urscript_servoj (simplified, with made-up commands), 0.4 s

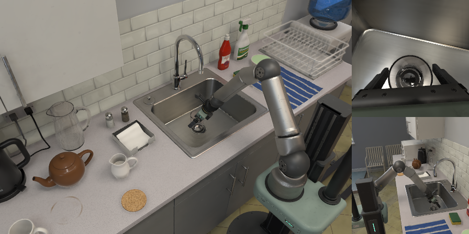R joints 109 42 17 108 33 5 -61, 26 -598 793, 17 -47 -86, -94 -33 0, 110. Torso joints 462. Base. Camera 896 313 1983, -46 -57 -68, -78 62 1
servoj([1.9095, 0.7359, 0.2971, 1.8857, 0.5826, 0.0898, -1.0717])
rq_move(1)
set_torso([0.462])
set_base([0.000, 0.000, 0.0000])

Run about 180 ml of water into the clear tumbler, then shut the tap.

servoj([1.8958, 0.6702, 0.2713, 1.9067, 0.5820, 0.1356, -1.0505])
